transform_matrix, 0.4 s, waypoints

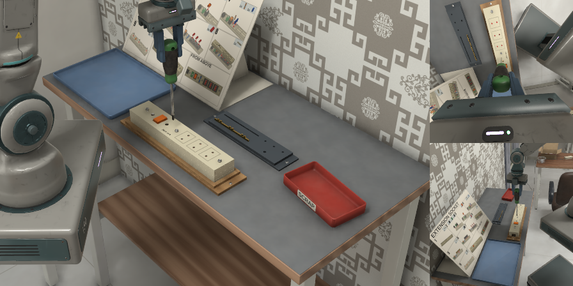R 318 279 245, 0 0 -100, -83 -56 0, 31. Base. Camera 434 -976 951, -1 80 -60, 100 1 -1
matrix: 0.556 -0.831 -0.005 0.318 -0.831 -0.556 0.003 0.279 -0.005 0.002 -1.000 0.245; gripper: 0.031
base: 0.000 0.000 0.000

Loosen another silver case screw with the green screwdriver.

matrix: -0.029 -1.000 -0.009 0.328 -1.000 0.029 -0.001 0.269 0.001 0.009 -1.000 0.245; gripper: 0.022
